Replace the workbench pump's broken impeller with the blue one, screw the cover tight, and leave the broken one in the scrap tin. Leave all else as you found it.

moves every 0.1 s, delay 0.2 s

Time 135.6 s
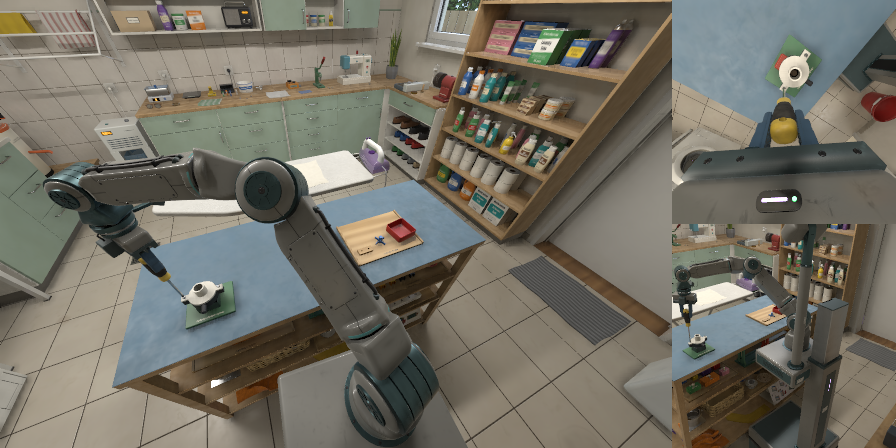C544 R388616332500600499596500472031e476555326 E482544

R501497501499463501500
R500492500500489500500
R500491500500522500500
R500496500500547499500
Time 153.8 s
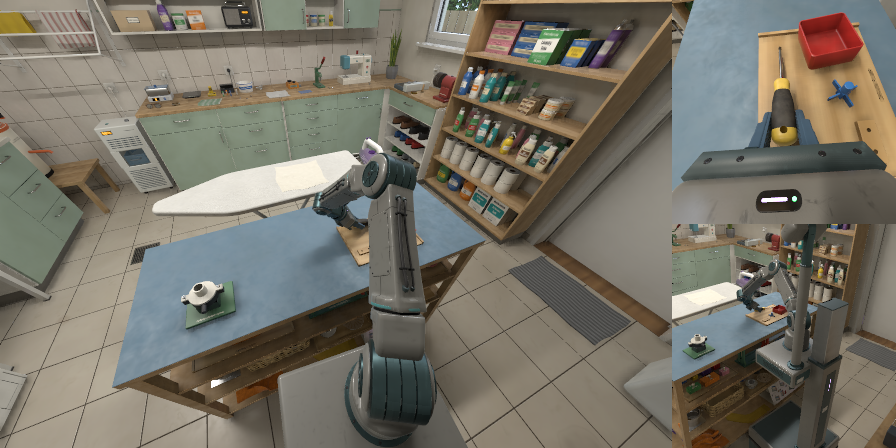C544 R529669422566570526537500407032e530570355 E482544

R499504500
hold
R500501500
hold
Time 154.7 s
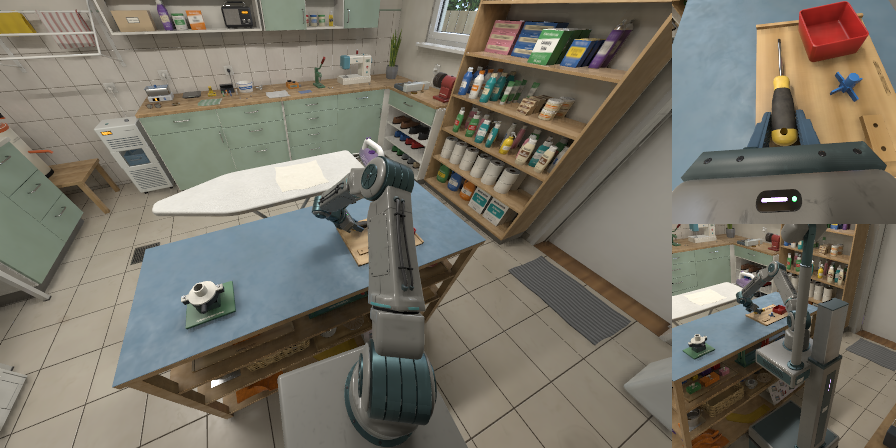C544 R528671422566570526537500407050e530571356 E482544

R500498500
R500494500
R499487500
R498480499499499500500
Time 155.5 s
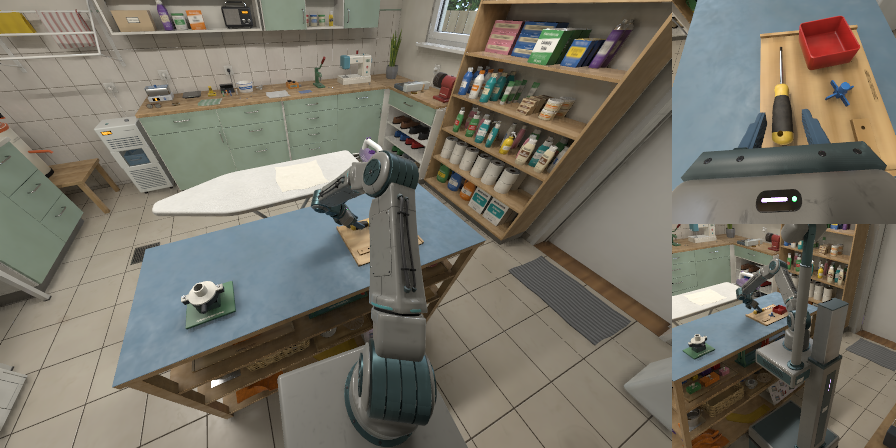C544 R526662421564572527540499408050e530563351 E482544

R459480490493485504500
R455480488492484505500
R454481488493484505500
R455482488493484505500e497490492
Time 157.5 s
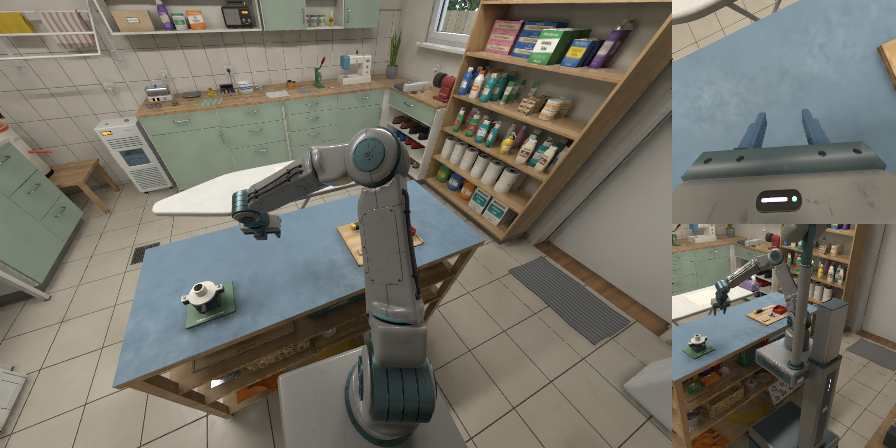C544 R441644380495590543599500512050e519548339 E482544

R467499466503482503500
R469498465504482503500
R473498464504482504500e491499496
R475498464505483504500e491499496
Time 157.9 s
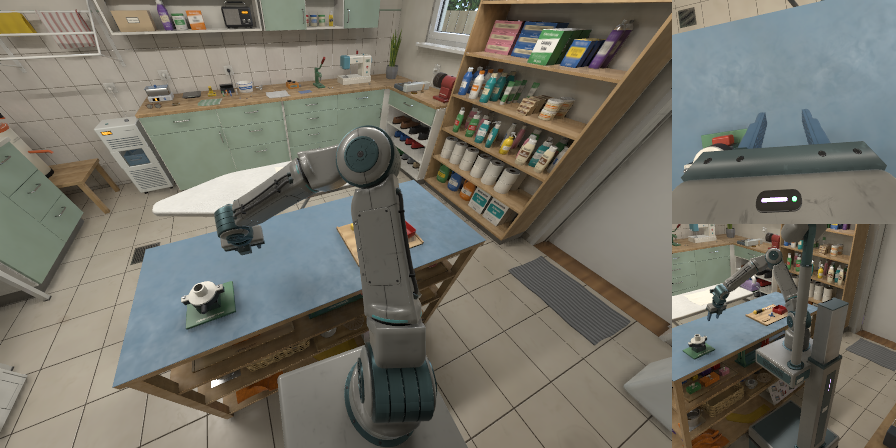C544 R427644366479588543592504538050e514547337 E482544

R476498464506483503500
R475497461506483503500
R476497462506483504500
R478498464506484504500e488500496
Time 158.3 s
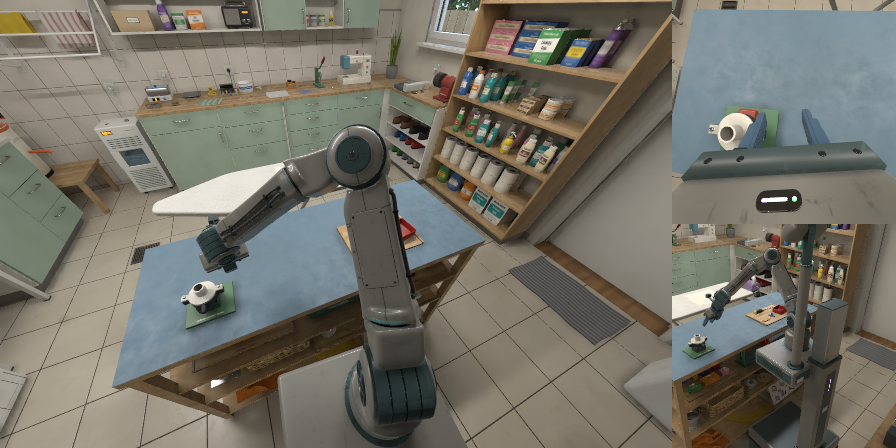C544 R416643350464583542579503561050e509546335 E482544

R481498469505486503500e489502499
R485499476504489502500e490502499
R491499485503493501500e494501499
R496499492
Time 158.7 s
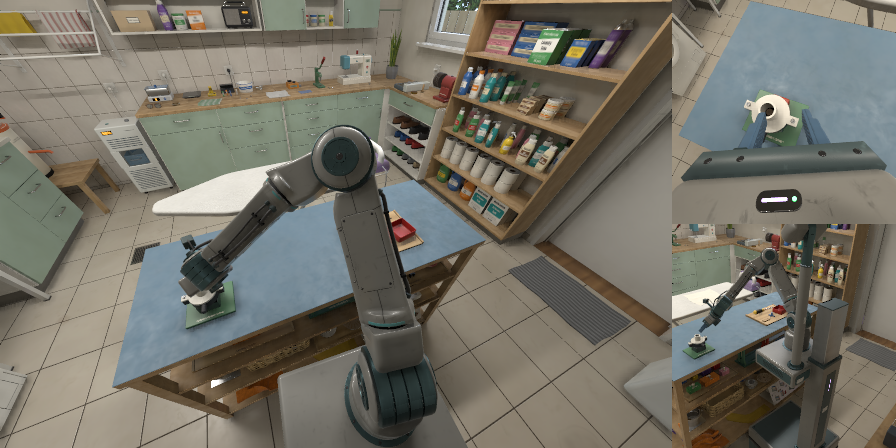C544 R407642336451578539564501577050e504546333 E482544

R498499497500499501500
hold
hold
hold
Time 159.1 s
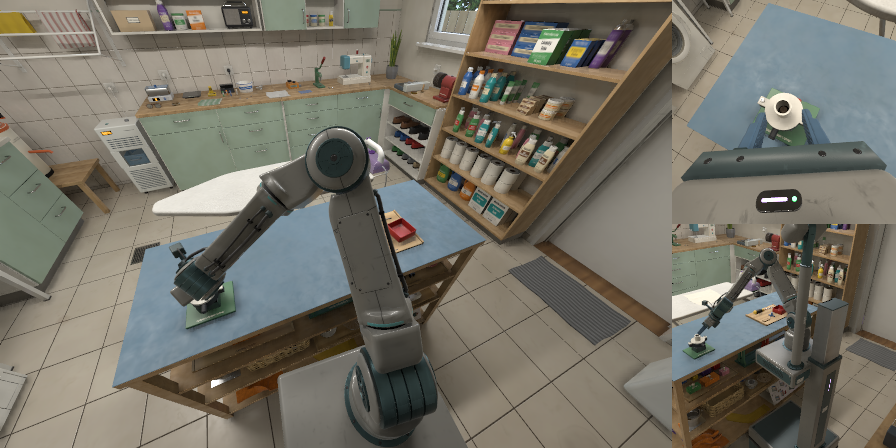C544 R405642333449577538560500580050e503546333 E482544

R499503501
R497506503
R494510505501500499500
R491514506
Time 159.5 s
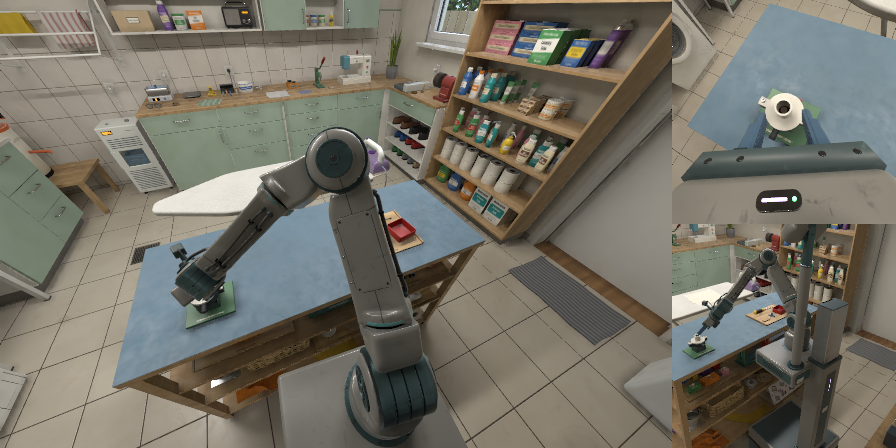C544 R404643333449577538560501580050e502547334 E482544

R489517506
R490519507
R492517506501500501500
R495513504
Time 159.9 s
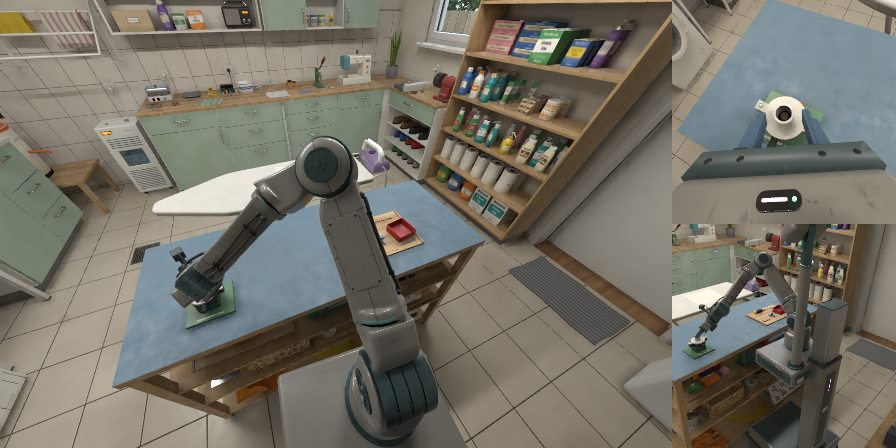C544 R400650336449577539560499580050e496553337 E482544

R497508502
R499505501
hold
R500501500
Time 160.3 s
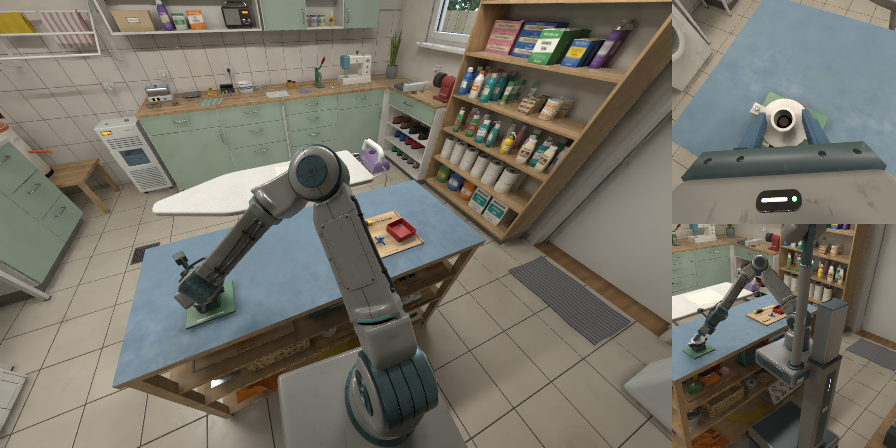C544 R398654337449576540560499580050e494557339 E482544

R500500500500500500460
R500500500500500500460
R500499500500500500461
hold
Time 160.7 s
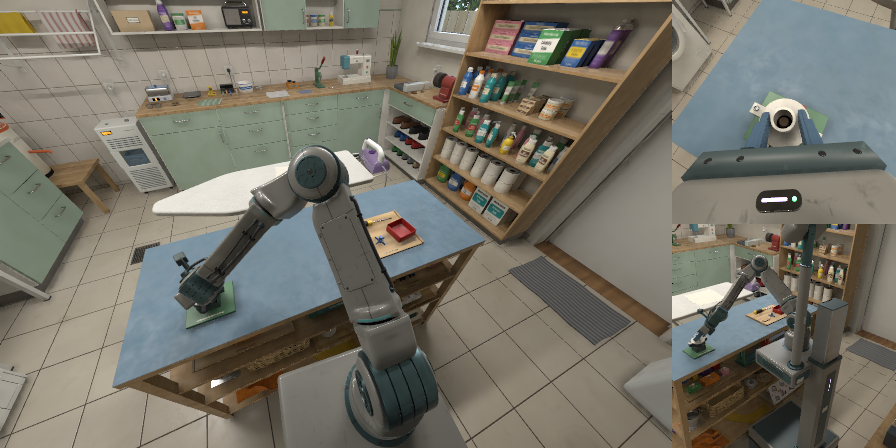C544 R398654337449576540560499580031e493557340 E482544

hold
R500499500e501502502
R500497500
R500496500
R500495500
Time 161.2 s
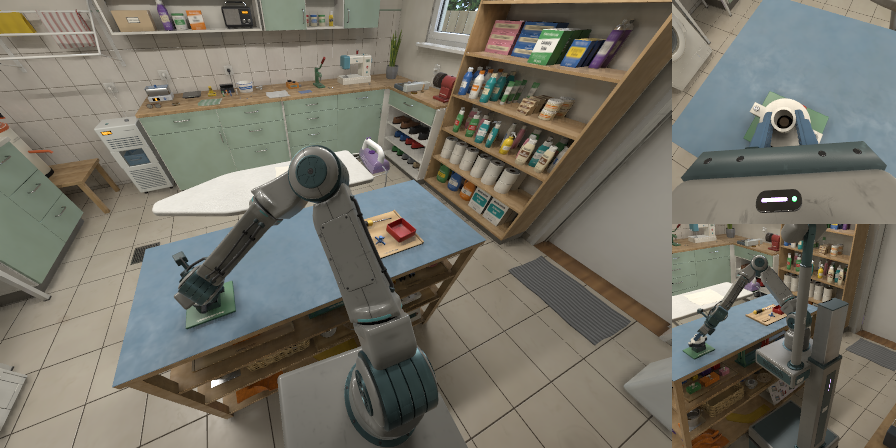C544 R398653337449576540560499580031e494557340 E482544

R500495500
R500496500
hold
hold
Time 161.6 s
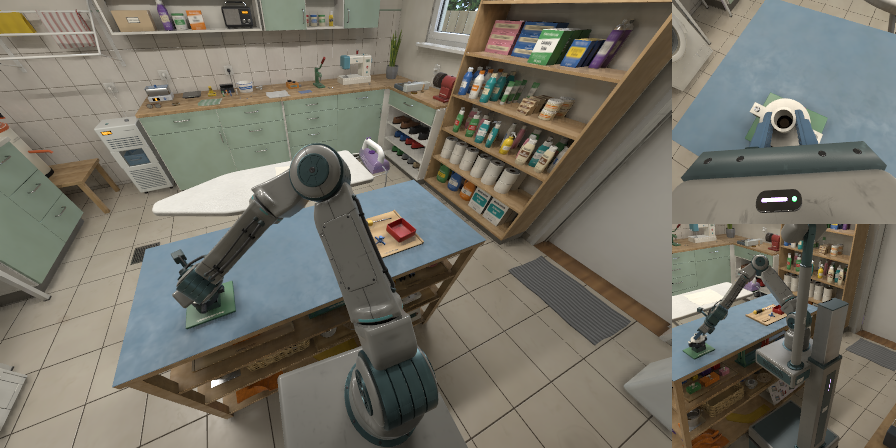C544 R398652337449576540560499580031e494556339 E482544

hold
R501496500
R502491502
R504488509
R507487518
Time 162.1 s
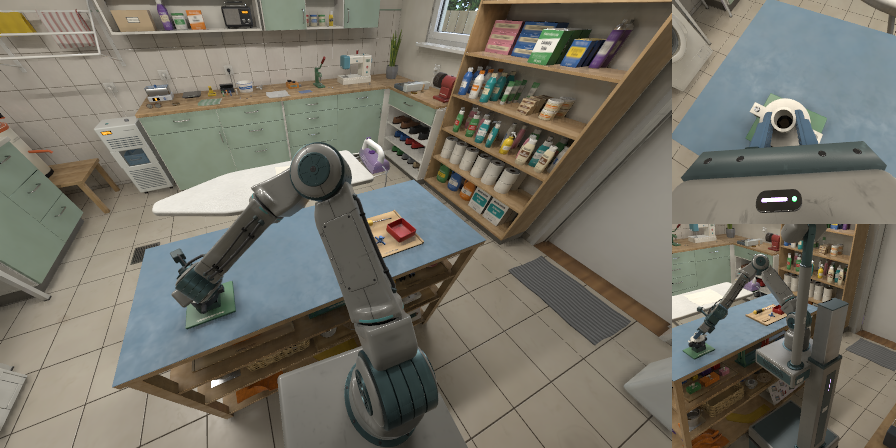C544 R398650338449576540560499580031e495554338 E482544

R513489531
R518493541e527497508
R520499546
R520506546
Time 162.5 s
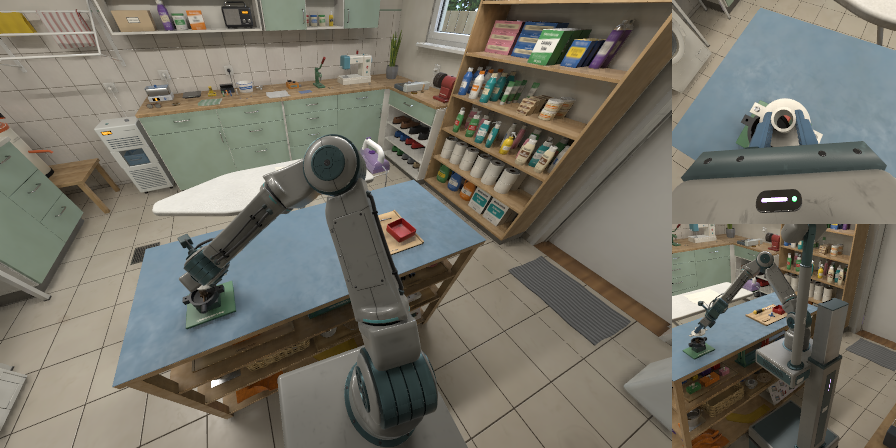C544 R403646350449576540560499580031e504551339 E482544

R518515543
R516524538
R512532529e509527523
R509535520
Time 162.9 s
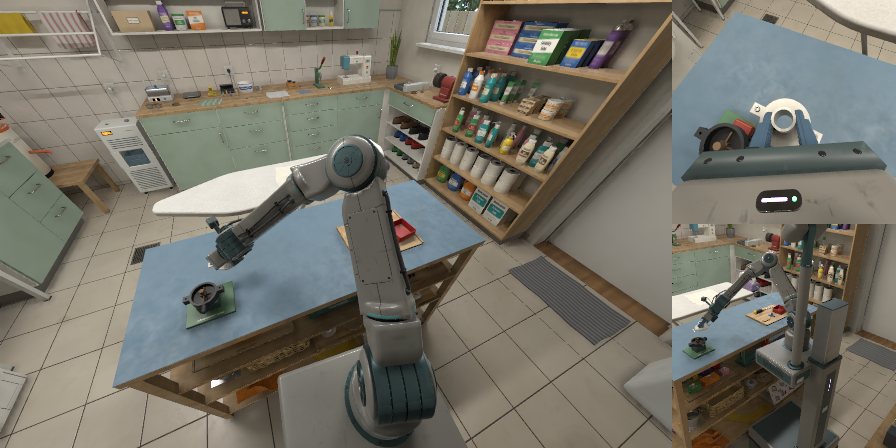C544 R411652368449576539560499580031e512556345 E482544

R506534511
R503530505
R501524502
R500516501
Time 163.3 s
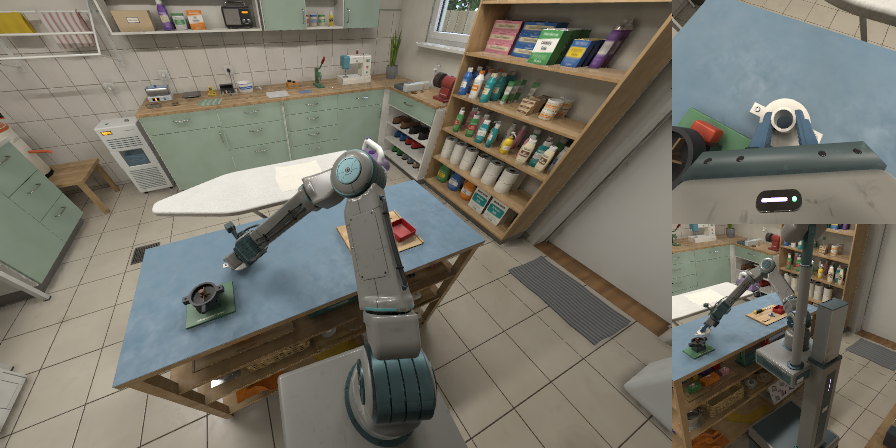C544 R414666373449576539560499580031e513568353 E482544

R500508500
R500504499
hold
hold
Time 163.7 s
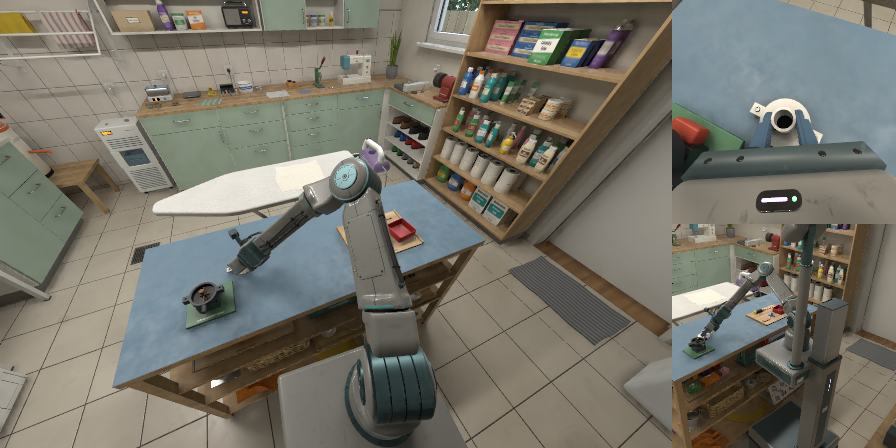C544 R414671374449576539560499580031e512572356 E482544

hold
R501500500
hold
R500501500
hold
R500501500
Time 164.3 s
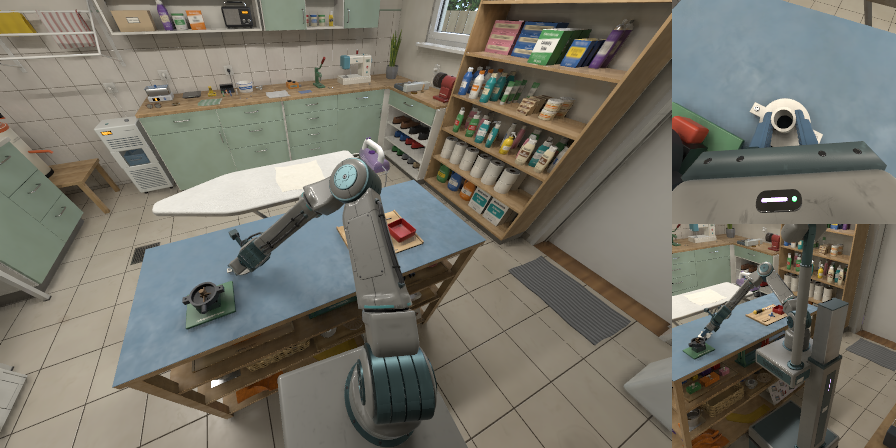C544 R414671374449576539560499580031e512572356 E482544

R500501500500500500521
hold
hold
hold
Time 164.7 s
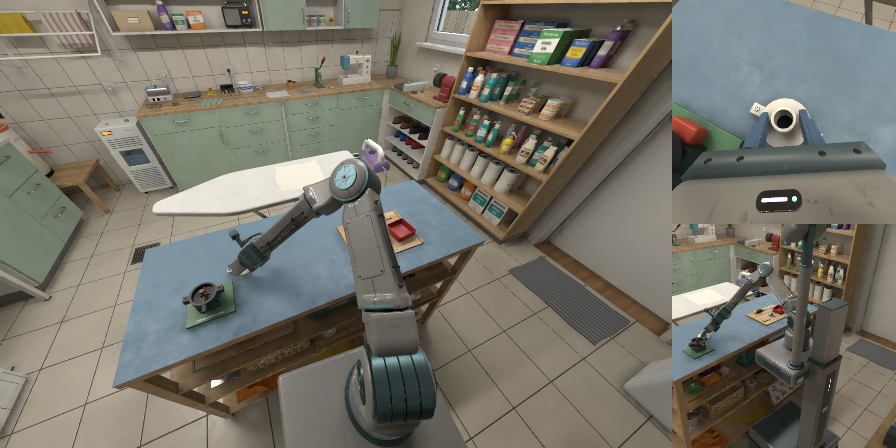C544 R414672374449576539560499580052e512573356 E482544

R501499500
R500496500
R500491500e502494497
R500483499e503488494
R499476497
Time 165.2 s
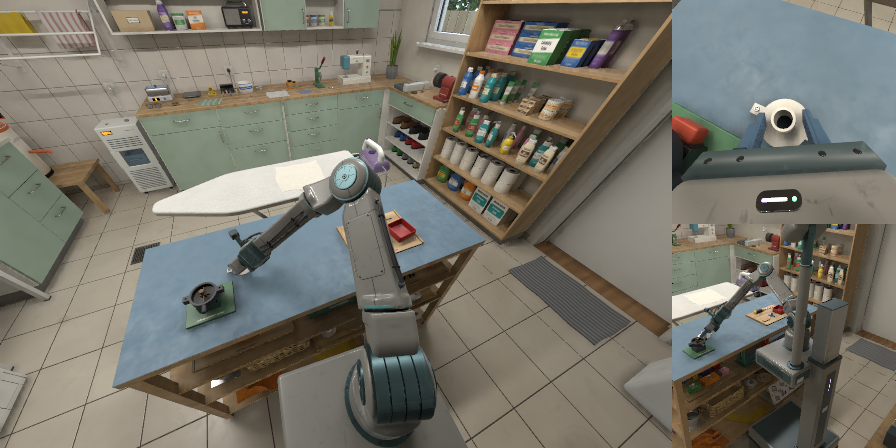C544 R414670374449576539560499580052e512571355 E482544

R498469490500499500500
R496466483500497500500
R493469472500496500500
R490475462500495500478e496478482
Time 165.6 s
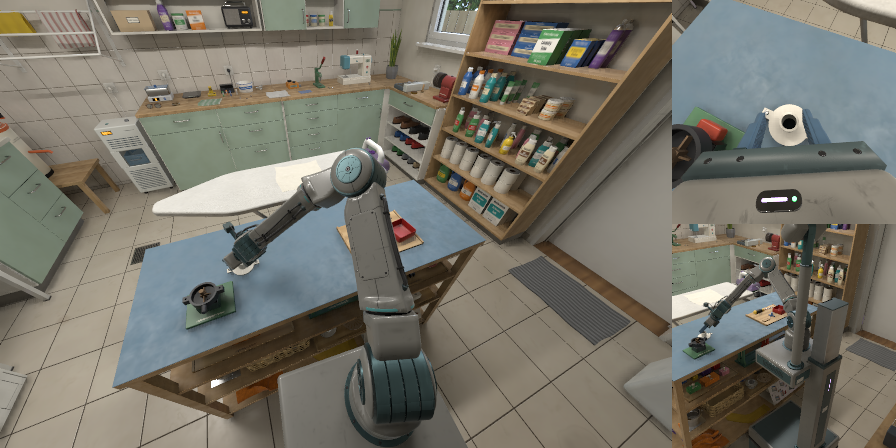C544 R413658370448576538558499581052e513561349 E482544

R489483455500494500500e493486487
R488490452500494500500e490491490
R488493451500494500500e487494491
R488494454500494500500
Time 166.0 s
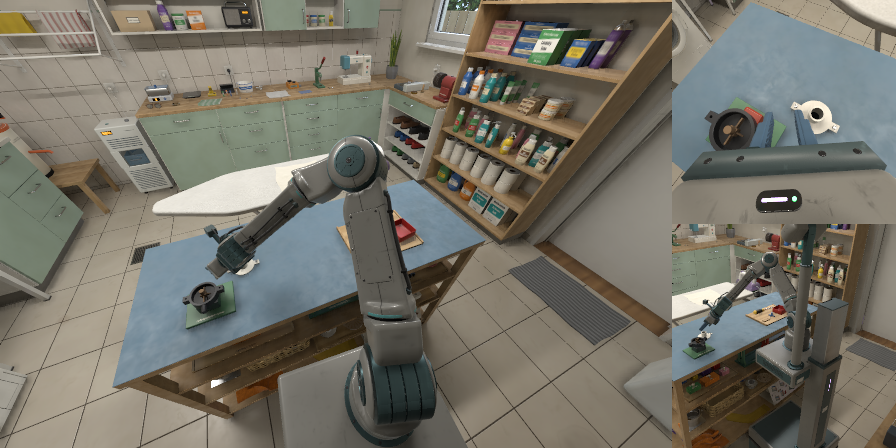C544 R408650352445576534552499585030e510553343 E482544

R491494463500495500500
R494495474500496500500
R497497485
hold
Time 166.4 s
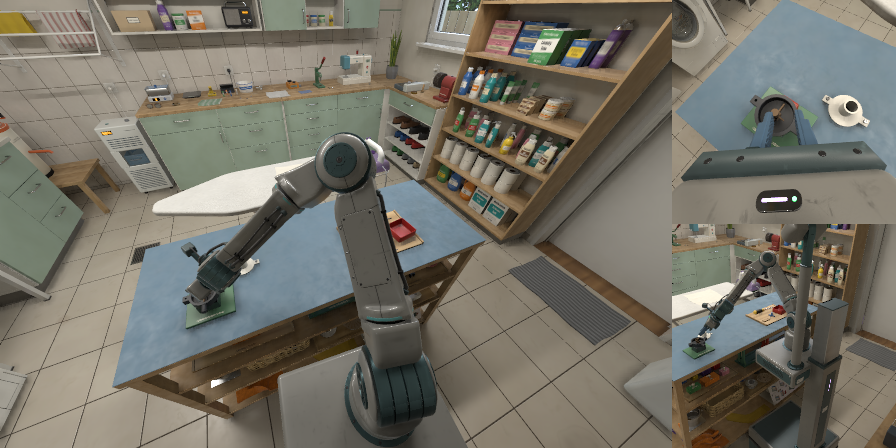C544 R404647336443576530546499589030e505551339 E482544

R499499499
hold
hold
hold
R499503501
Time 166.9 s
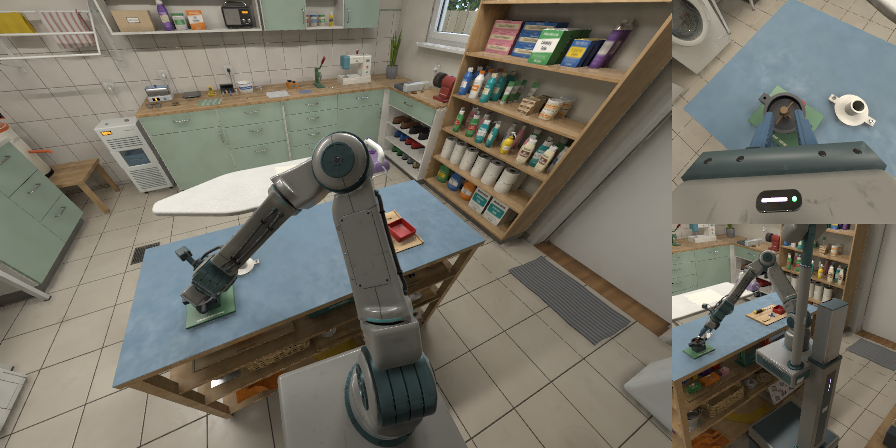C544 R404647334442576530545499589030e505550338 E482544

R496506502
R492510504
R490513505
R490516505500500501500
R492515505
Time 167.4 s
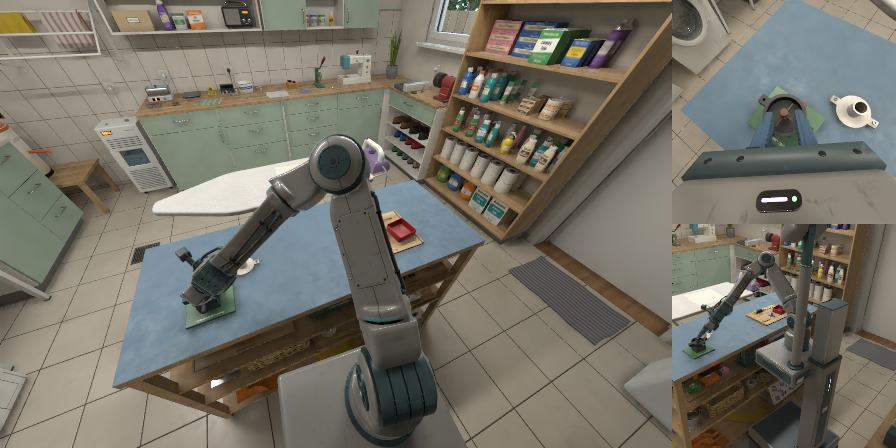C544 R401650335442576530545499589030e501554341 E482544

R495511503
R497506501
R499503500
Re501503503
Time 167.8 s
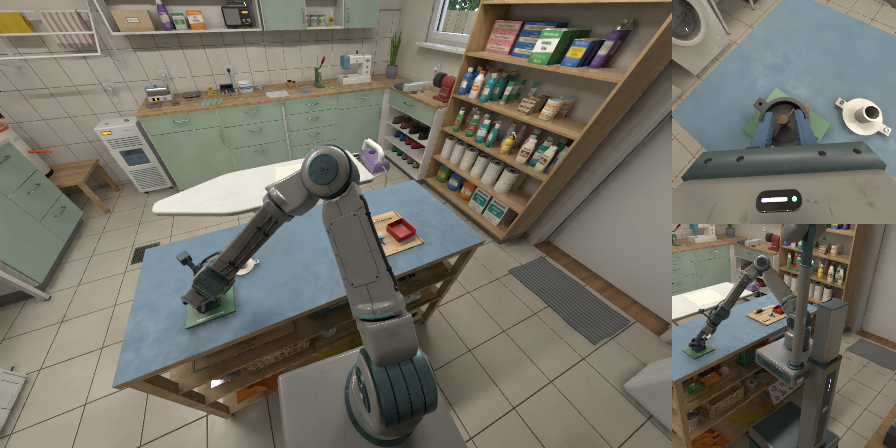C544 R398655337442576530545499589030e498559344 E482544

hold
hold
hold
R500500500500500500470
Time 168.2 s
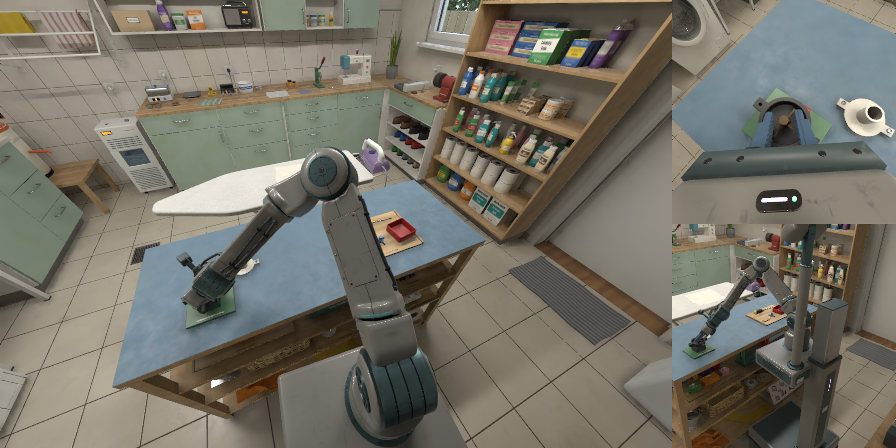C544 R398656337442575530545499589030e498560344 E482544

hold
hold
hold
hold
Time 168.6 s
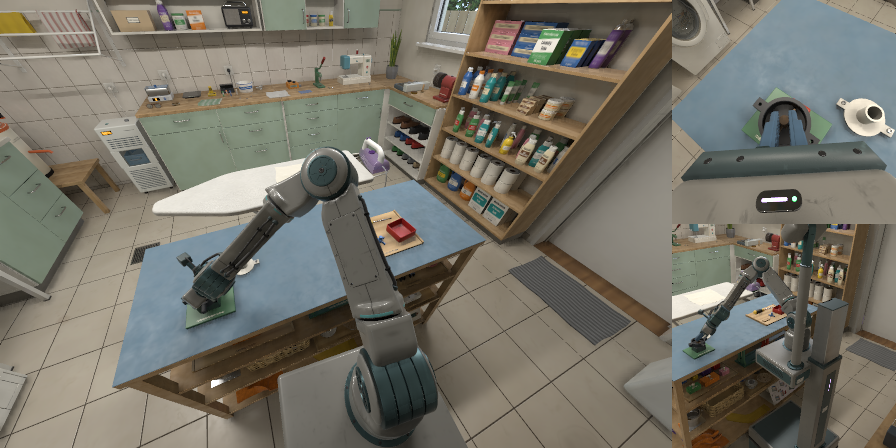C544 R398656337442575530545499589013e498560344 E482544

hold
R500497500
R500494500
R500490500
R501486501
R504484505499501500500
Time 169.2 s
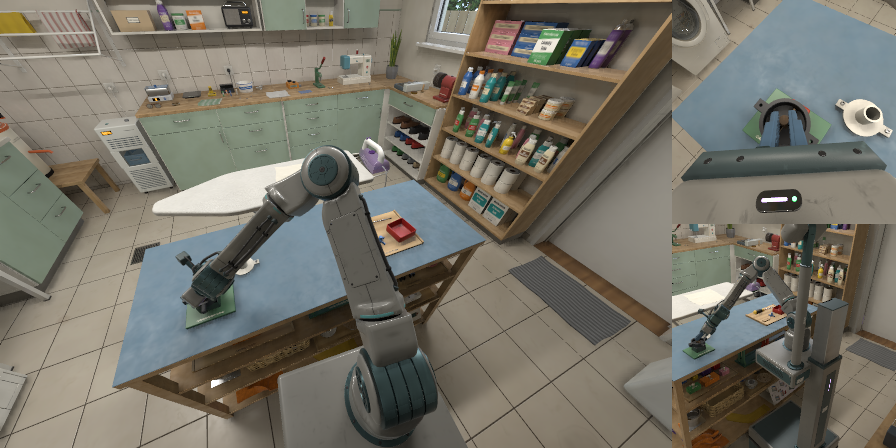C544 R398654337442575530545499589013e499558343 E482544

R508484511499502499500
R515488522499505499500e517489496
R522493533498508499500
R528498541498510498500
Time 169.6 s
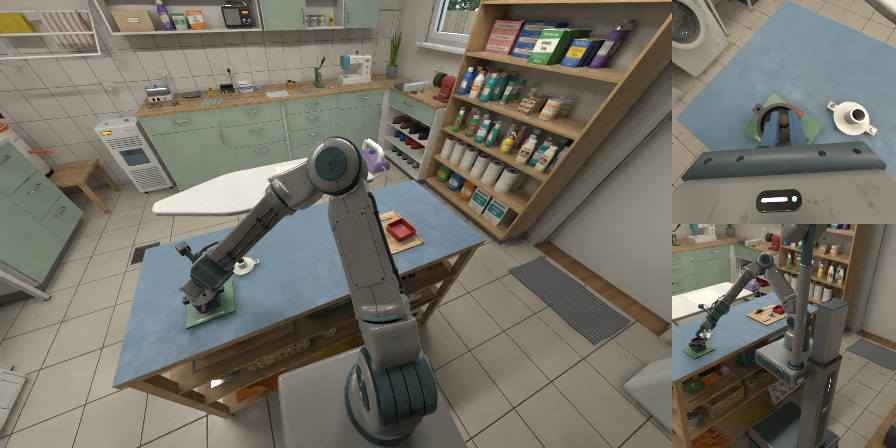C544 R402648342444576531548500588013e504552340 E482544

R531499546498510498500
R532500547498511498500e523496501
R533500548498512498500e522498502
R534500547498512497500e520498501
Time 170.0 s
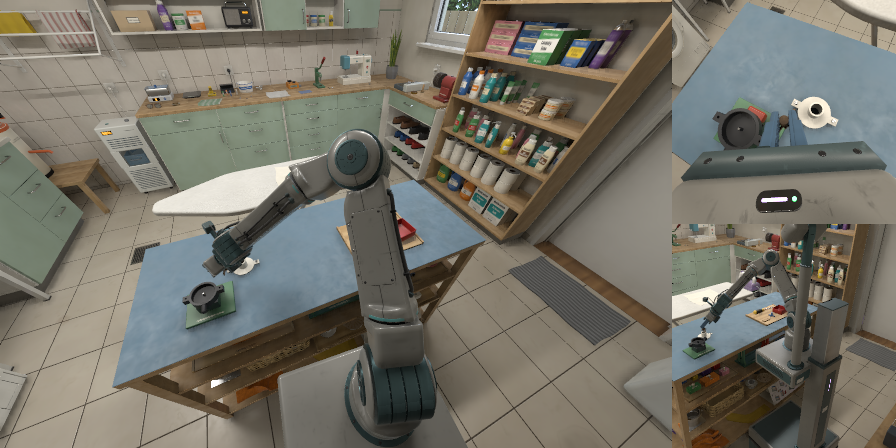C544 R416647363452579537563501578013e514550340 E482544

R535500544498511498500
R538500541498511498500
R542501539499511498500
R544500536499512499500e522498498
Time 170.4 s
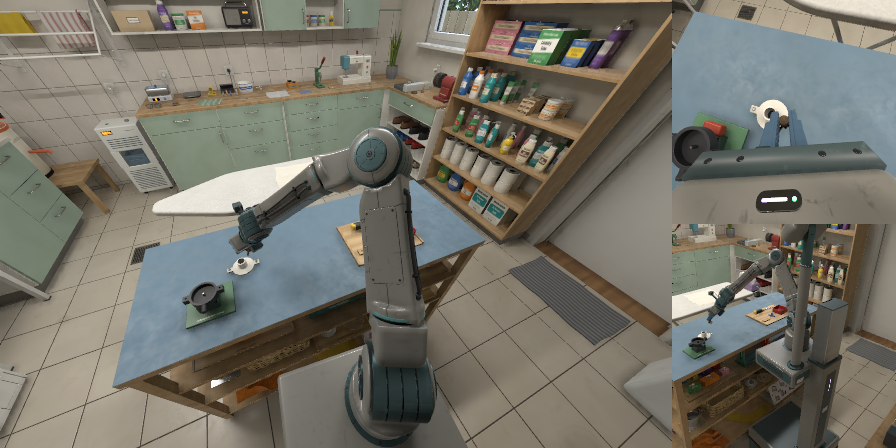C544 R430647379460582542574502568013e523549340 E482544

R546500534499512499500e523499498
R547500534500511498500e522498497
R547500533500511498500e520499497
R546500532500512499500
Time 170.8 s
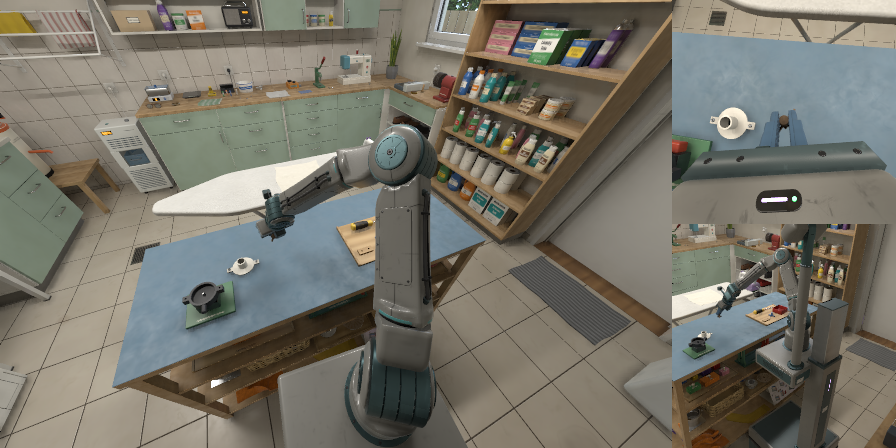C544 R449647394469583547584501554013e532548339 E482544

R548500531500512499500
R550500527500511499500
R551500523500511499500e520499494
R553500519501511499500e520498493
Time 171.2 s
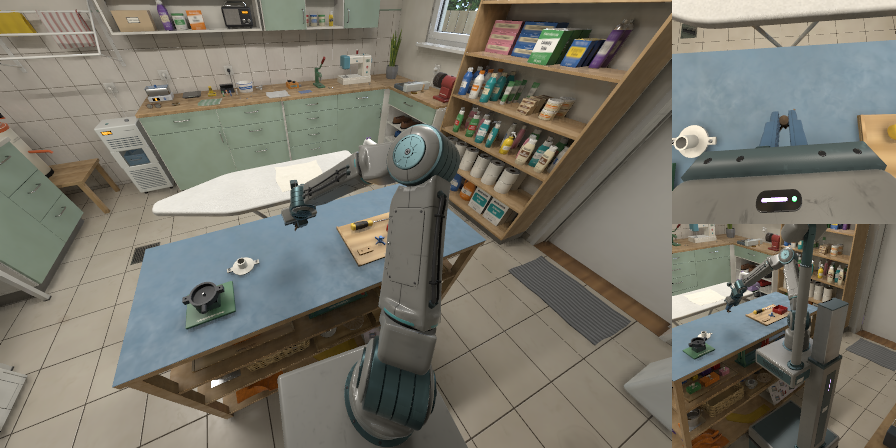C544 R470647407479583551592500539013e540547337 E482544

R554501517501512499500
R555500515501512500500
R556500515501511500500
R556500514501511499500e518499491
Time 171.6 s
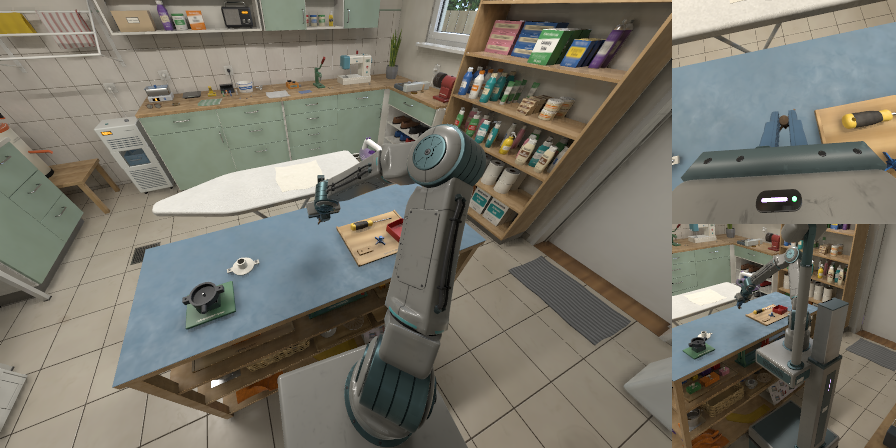C544 R493648415488583555597499523013e548546333 E482544

R555501513501511499500
R555503510502511500500
R556504507502511500500
R555506502502511500500e516500492
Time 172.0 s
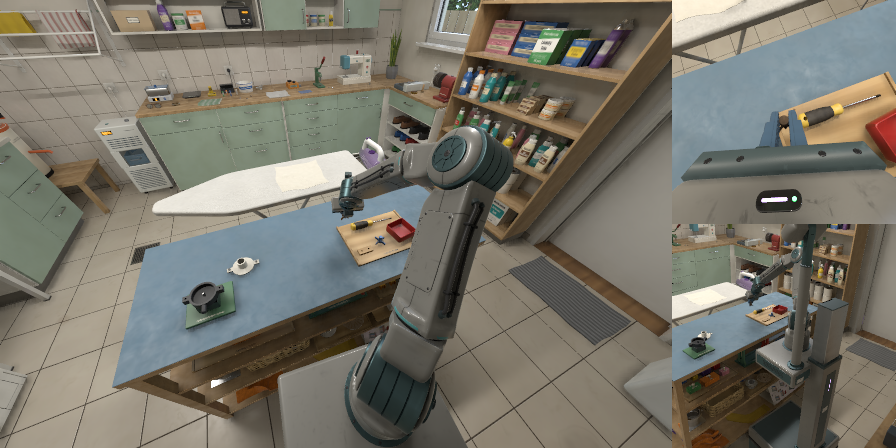C544 R517648420498582557600498507013e555545329 E482544

R555508498503511499500e518501491
R556510495503511499500e520503491
R556509495503511500500
R556510495503511500500
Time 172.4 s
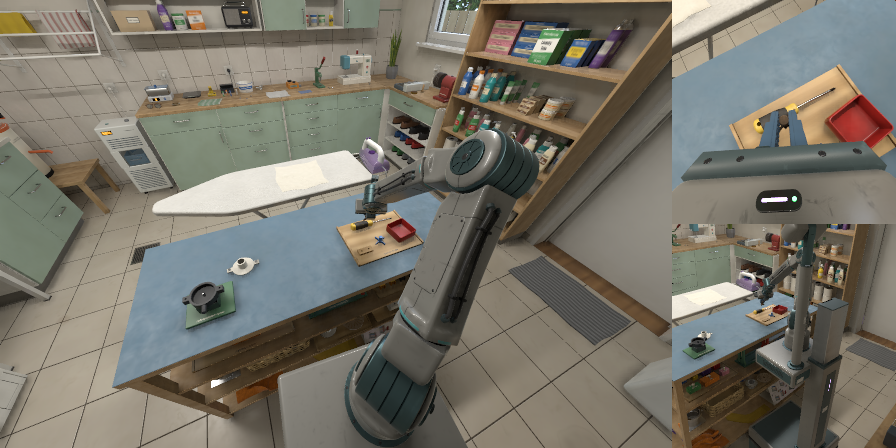C544 R541651419508580560600498491013e563546326 E482544

R555510494503510500500
R550509495503509500500e525510491
R542507496502508500500e523510492
R529505497502506500500e516507495
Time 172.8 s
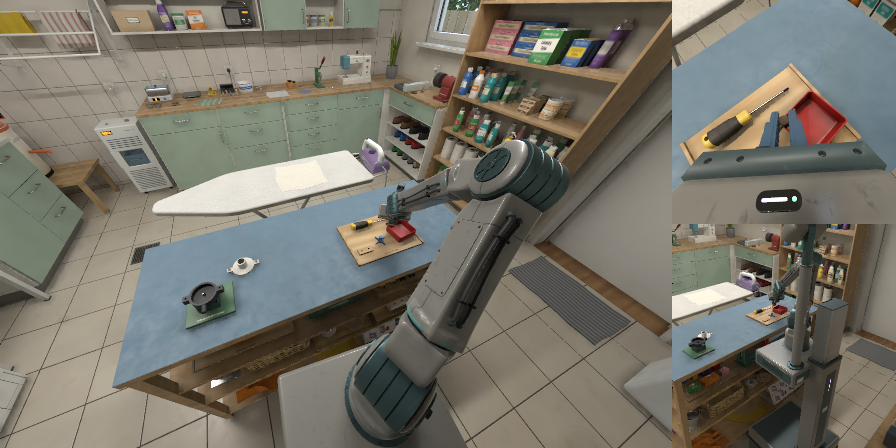C544 R564655417516577562597499476013e573549322 E482544

R518503498501504500500e509504497
R508502499e504502499
hold
hold
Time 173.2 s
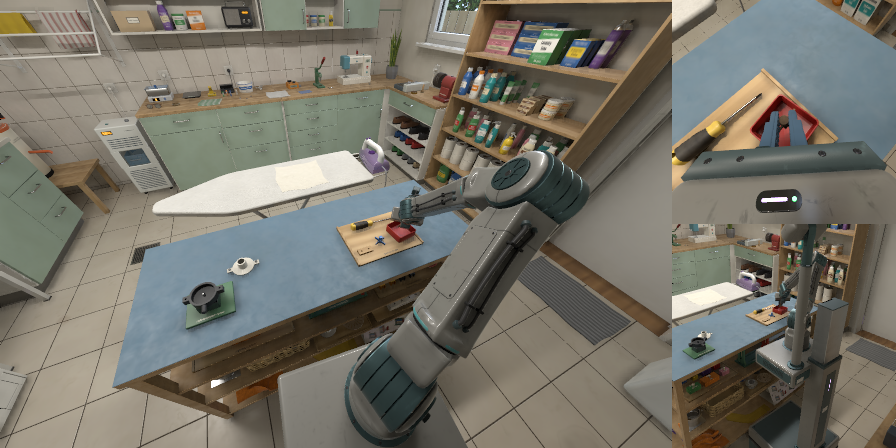C544 R573657416520576562595499470013e577551320 E482544

hold
R499503500
R498507499
R497513499
R497518499
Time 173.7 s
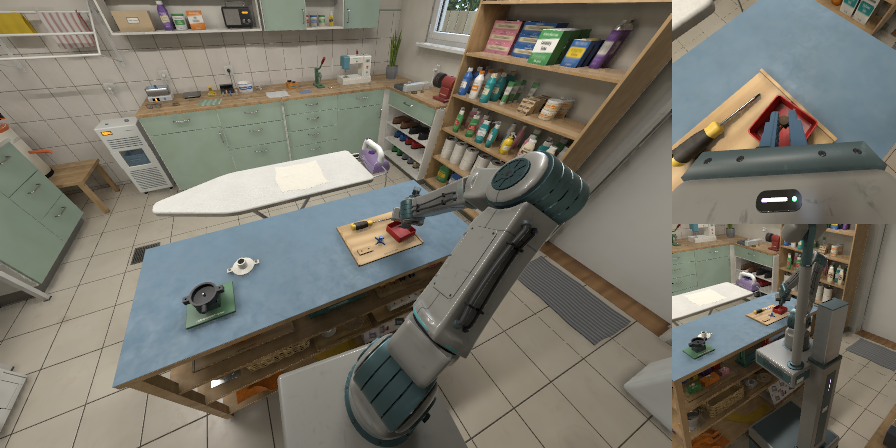C544 R572658416520576562595499470013e578552321 E482544

R498519500
R499517500
R500510500
R500505500
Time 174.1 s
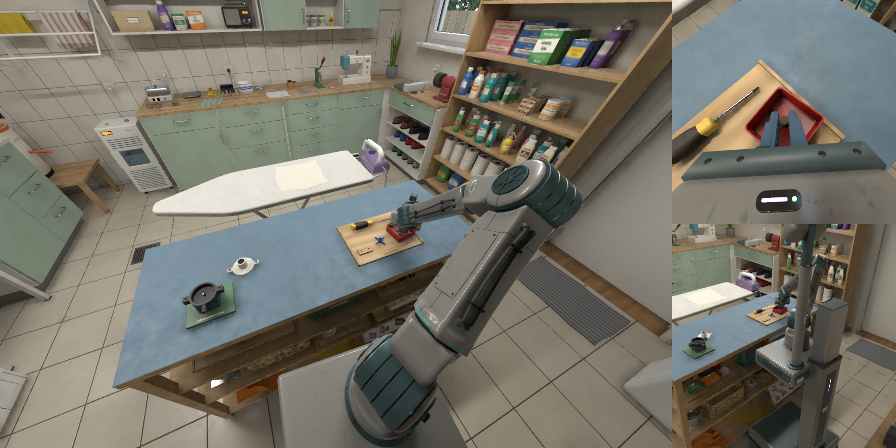C544 R571665416520576562595499470013e582558324 E482544

hold
hold
hold
hold
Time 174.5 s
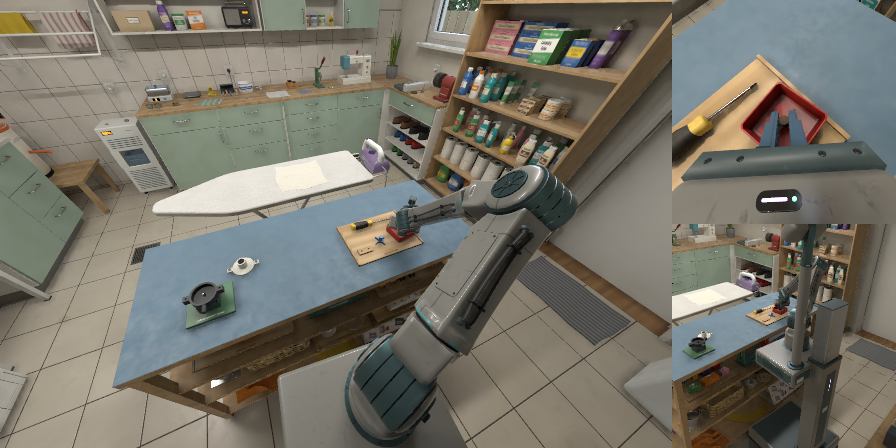C544 R571667416520576562595499470013e583559324 E482544

R500501500
hold
R500502499
hold
R500502500500500500515
hold
R500501500
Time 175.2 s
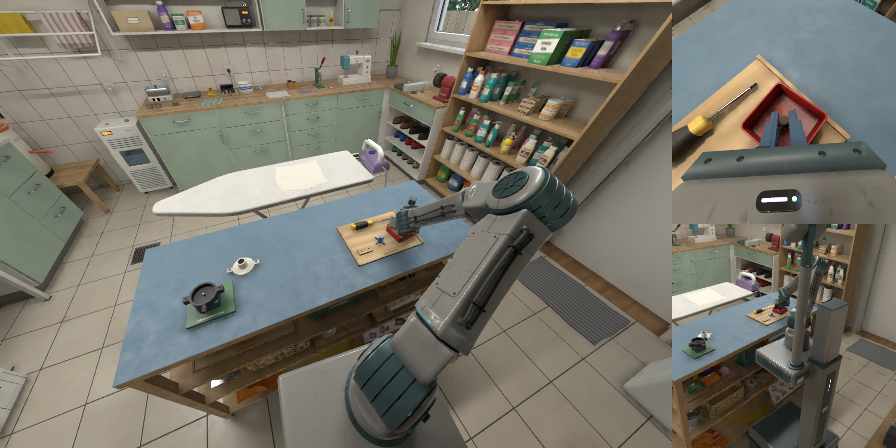C544 R571668416520576562595499470028e583560324 E482544

hold
hold
R500496500
R499492500
R497487498500501500500
